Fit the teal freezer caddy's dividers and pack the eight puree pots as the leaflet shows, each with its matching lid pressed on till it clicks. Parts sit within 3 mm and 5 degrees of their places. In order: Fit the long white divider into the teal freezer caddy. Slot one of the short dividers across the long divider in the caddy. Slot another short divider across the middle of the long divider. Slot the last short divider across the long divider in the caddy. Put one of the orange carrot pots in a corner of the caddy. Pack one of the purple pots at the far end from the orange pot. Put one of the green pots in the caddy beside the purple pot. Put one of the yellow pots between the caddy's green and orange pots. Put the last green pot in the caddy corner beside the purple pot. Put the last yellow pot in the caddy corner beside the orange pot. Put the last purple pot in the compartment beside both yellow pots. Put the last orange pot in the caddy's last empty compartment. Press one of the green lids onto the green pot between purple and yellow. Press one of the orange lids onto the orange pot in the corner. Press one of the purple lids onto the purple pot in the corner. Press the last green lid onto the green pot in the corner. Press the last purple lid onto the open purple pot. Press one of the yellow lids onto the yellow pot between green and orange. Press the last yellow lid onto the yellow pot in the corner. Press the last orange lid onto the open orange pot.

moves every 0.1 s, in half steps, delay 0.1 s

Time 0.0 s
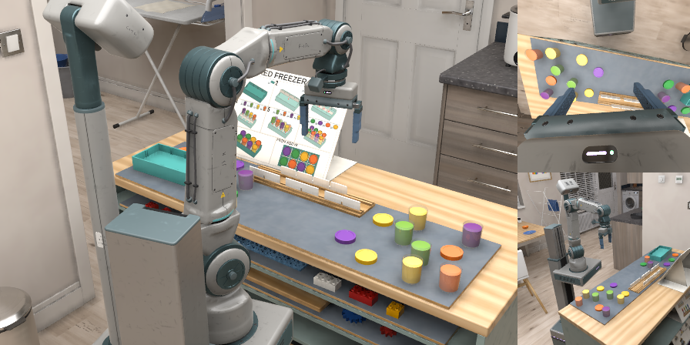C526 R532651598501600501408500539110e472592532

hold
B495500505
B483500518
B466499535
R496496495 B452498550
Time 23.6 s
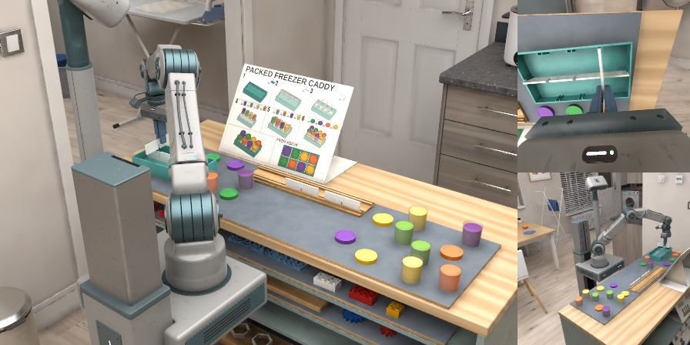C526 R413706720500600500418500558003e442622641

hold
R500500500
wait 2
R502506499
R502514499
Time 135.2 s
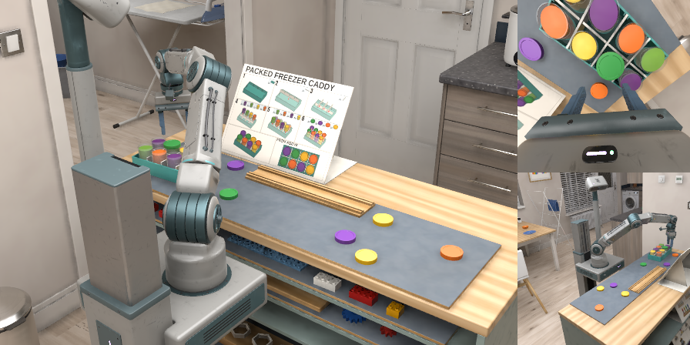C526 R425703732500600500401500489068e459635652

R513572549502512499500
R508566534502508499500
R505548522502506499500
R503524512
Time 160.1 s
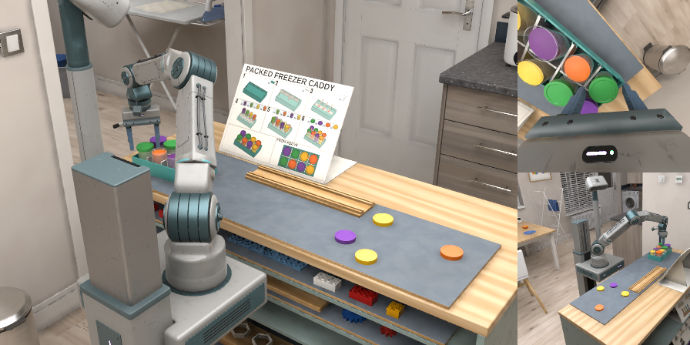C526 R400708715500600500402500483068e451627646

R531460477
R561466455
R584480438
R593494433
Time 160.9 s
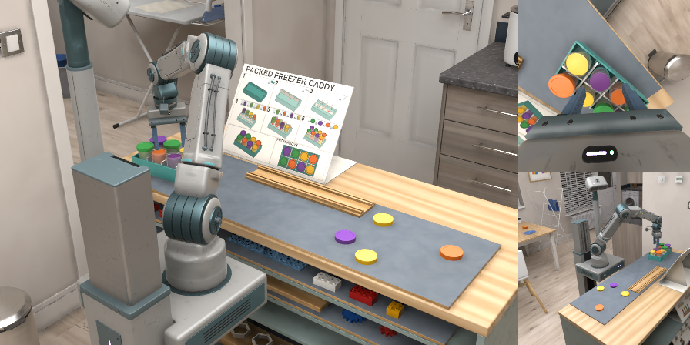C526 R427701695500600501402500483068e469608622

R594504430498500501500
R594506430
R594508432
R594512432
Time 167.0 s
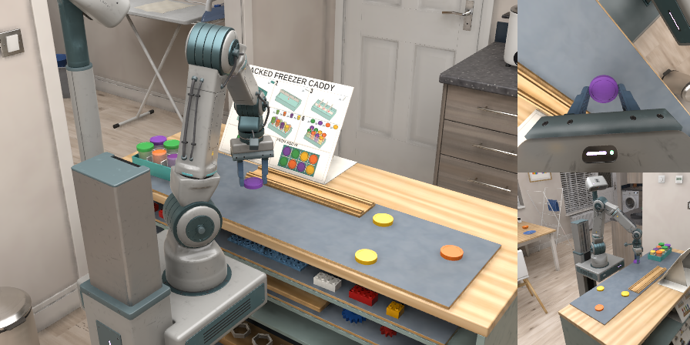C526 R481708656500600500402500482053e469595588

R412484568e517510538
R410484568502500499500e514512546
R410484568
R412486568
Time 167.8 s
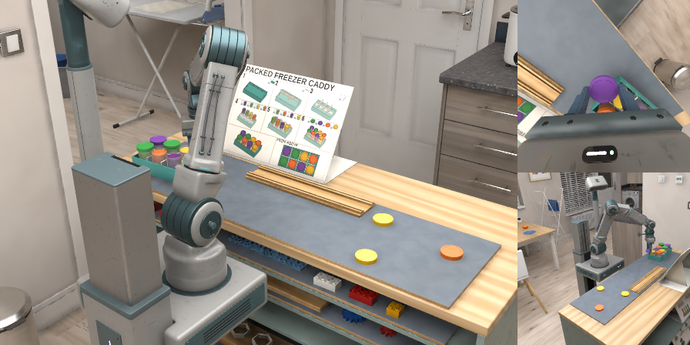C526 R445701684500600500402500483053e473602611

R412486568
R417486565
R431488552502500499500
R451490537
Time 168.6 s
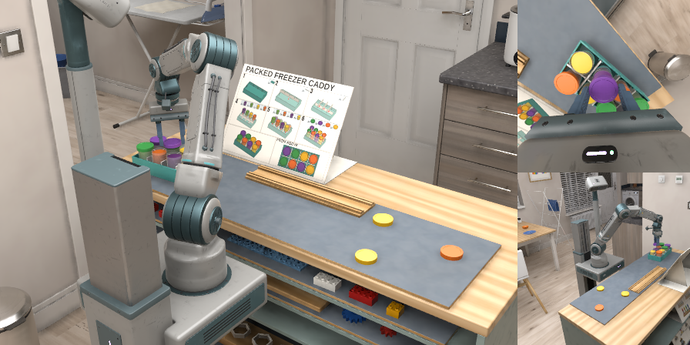C526 R424698699500600500402500483053e466610627

hold
R500500500
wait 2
R502512499
R503526497
R503534497e509510511
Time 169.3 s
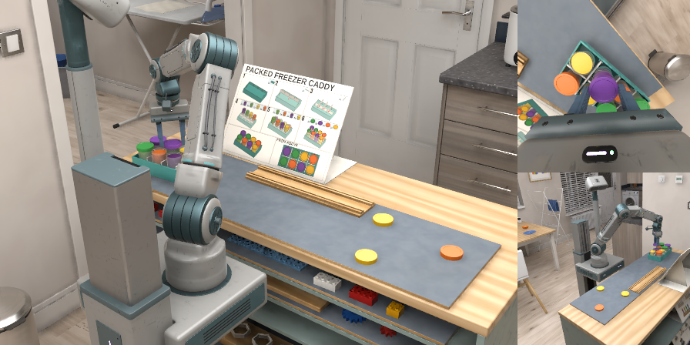C526 R425700699500600500402500483053e466611627

R502530499
R502524499
R500518500
R499518498
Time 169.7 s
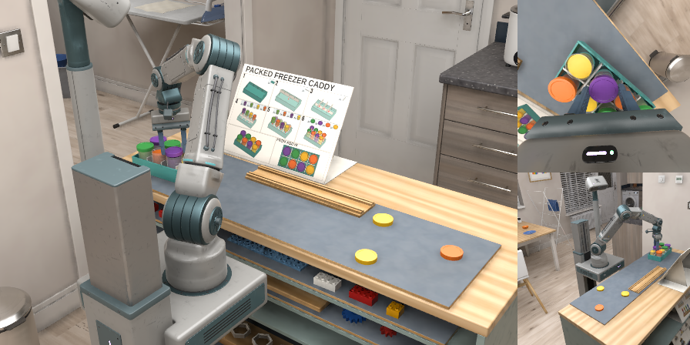C526 R425706699500600500402500483053e467613629

R500522500
R500524500
R502522499
R500524500
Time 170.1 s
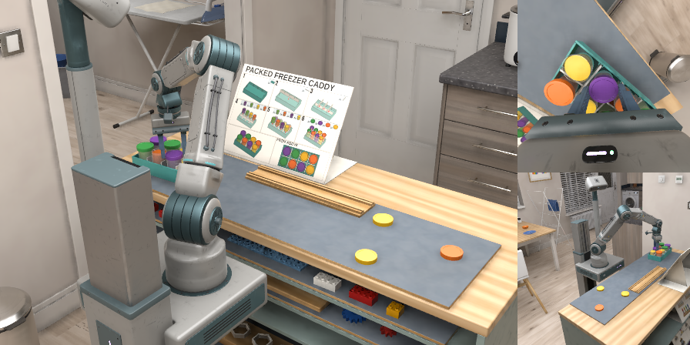C526 R425708699500600501402500483053e467613630

R500520500
R500510500
R500500500
R500492500
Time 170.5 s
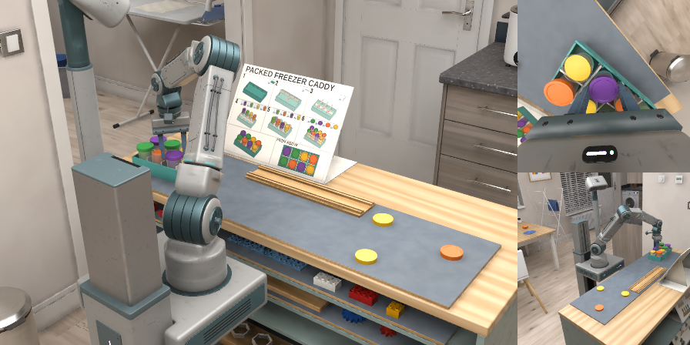C526 R425708699500600500402500483053e467613630

R502484499
hold
R500492500
hold
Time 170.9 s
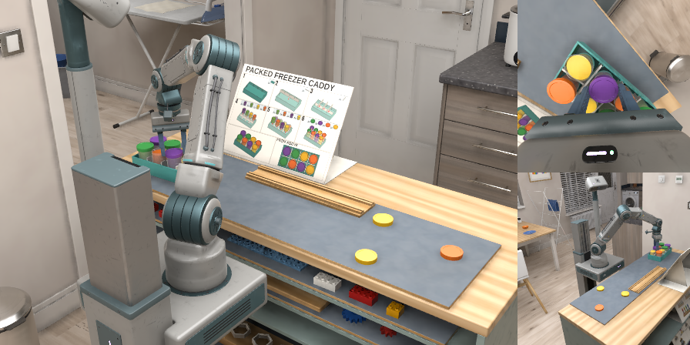C526 R425706699500600500402500483053e467612629

hold
hold
R500504500
R500510500
R500512500
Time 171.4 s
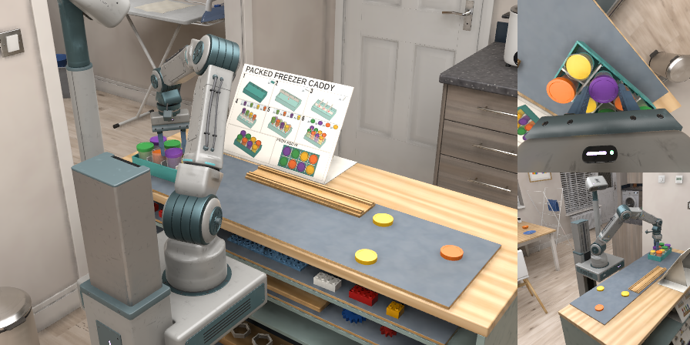C526 R425706699500600500402500483053e467613630

R500508500500500500516
hold
hold
hold
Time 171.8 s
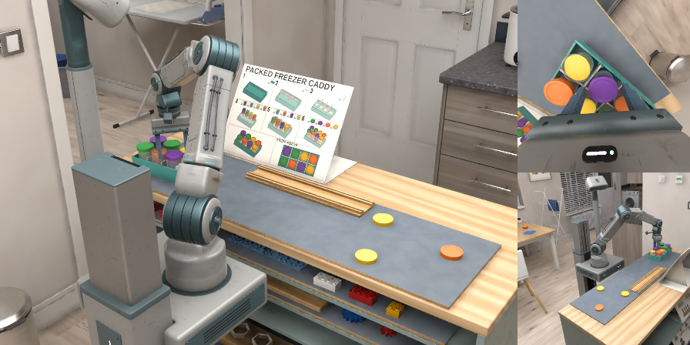C526 R425708699500600500402500483069e467613630

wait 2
R500484500
R506466495
R536460482
R570468465500498500500
R597486452
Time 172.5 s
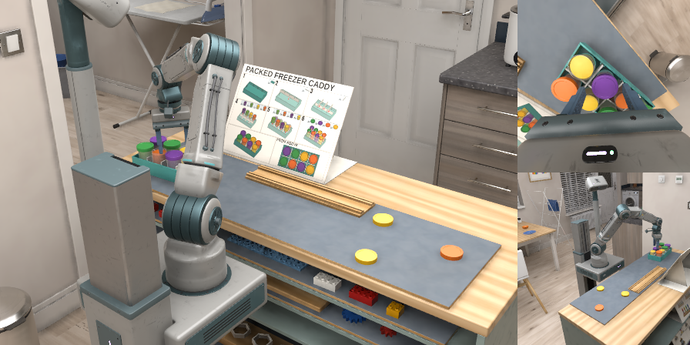C526 R429702697500600500402500483069e469608623

R606498448498496501500e541470434
R608508448e538476437
R608508448e529478437
R607510446500498500500e521480438
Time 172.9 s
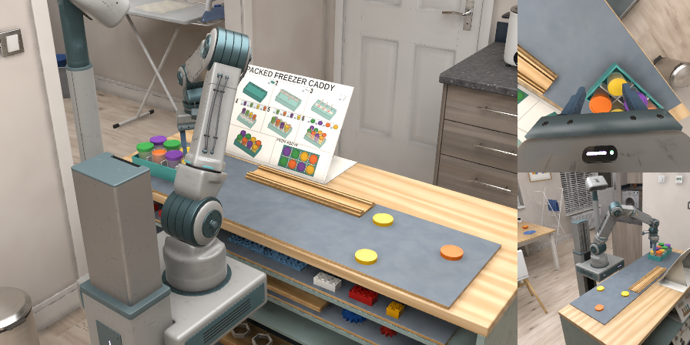C526 R450702686500600500402500480069e476603610

R607512446500496500500
R607514446
R608514448498498501500
R608514448498498501500
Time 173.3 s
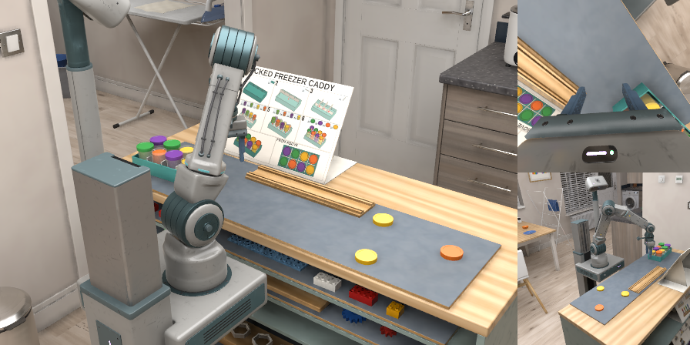C526 R472704675500600501402500479069e479600598

R608514448500496500500
R607514446
R607514446499498498500e527500468
R608514448499498498500
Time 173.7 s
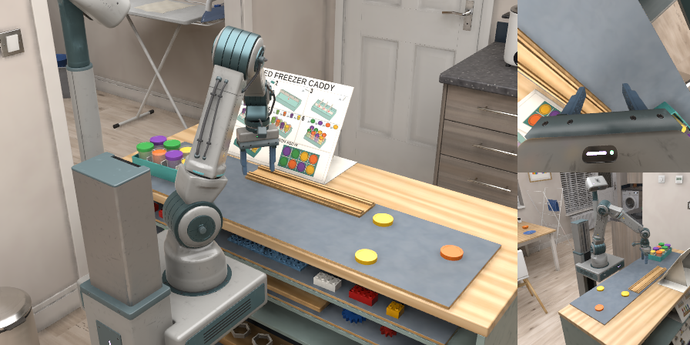C526 R494707664499600501403500476069e483599591

R608514448500498500500
R608514448500498500500
R608514448500496500500
R608514448
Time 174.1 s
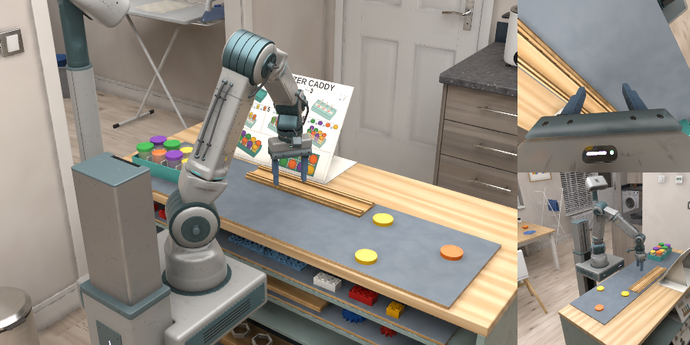C526 R517710653500600501403500475069e491601586

R606514448
R606514448499498498500e551524473
R608514448e555528471
R607514446500496500500e554530474
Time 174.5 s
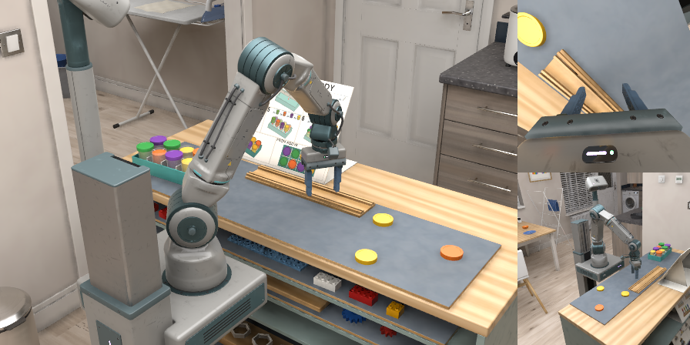C526 R539713643500600500404500473069e501605580

R606514448500496500500e551530477
R606514448e551534477
R603514450500498500500e551536477
R584512458e542532481
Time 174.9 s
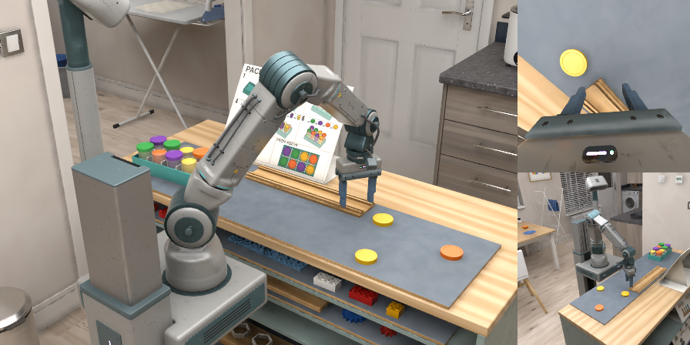C526 R561716632500600500404500471069e512612575

R561508471499498498500e530524489
R534504483
hold
hold
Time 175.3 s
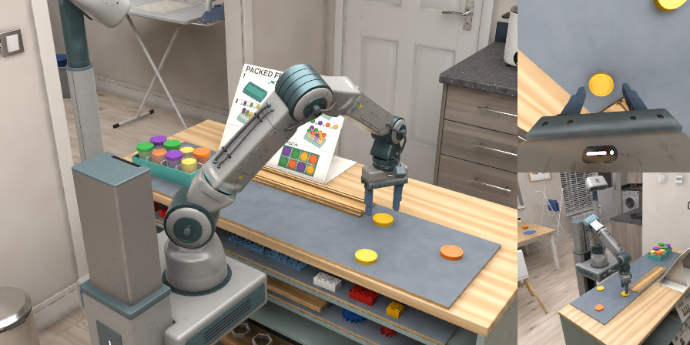C526 R572717626500600500405500470069e516616573

hold
hold
hold
R501514506
R503530512
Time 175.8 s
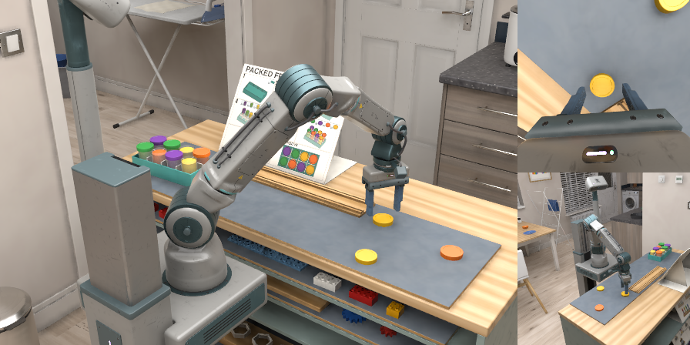C526 R572717626500600500405500470069e516616573

R504538509
R503532503
R500518500
hold
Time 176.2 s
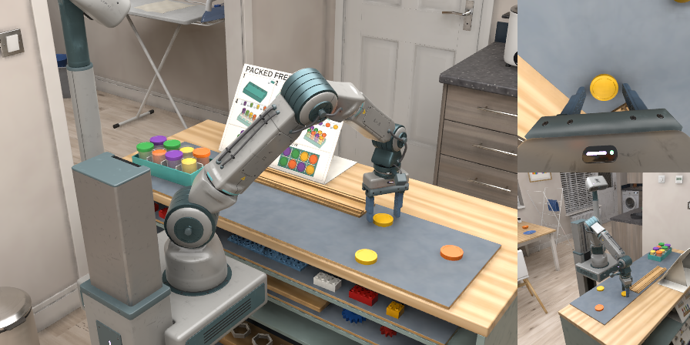C526 R572724628500600500405500470069e519619575

hold
R500500500500500500471
hold
hold
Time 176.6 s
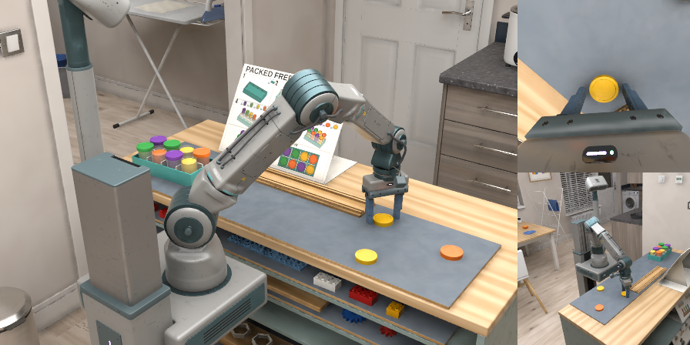C526 R572724628500600500405500470053e519619575

hold
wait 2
R500492500
R496480502
R479456512
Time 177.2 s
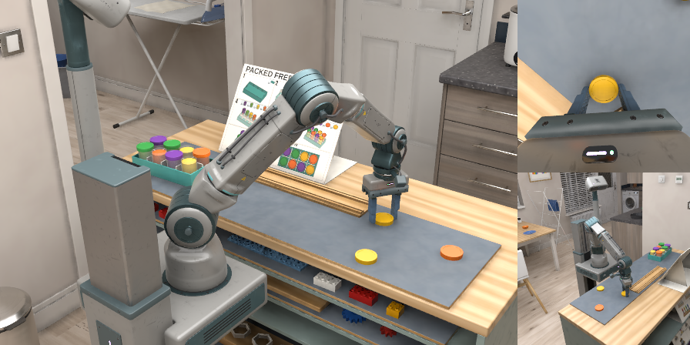C526 R572723628500600500405500470053e518618575

R456440524500502500500
R430446540
R414466552500502500500
R405482558
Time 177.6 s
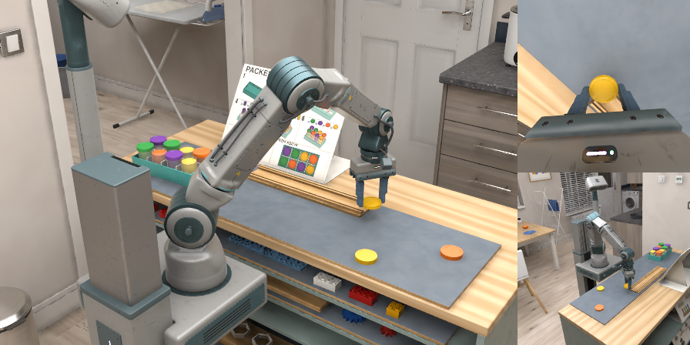C526 R560713635501600500404501471053e509610578

R403486558500504500500
R403486558e462478523
R403486557
R403486557501502502500
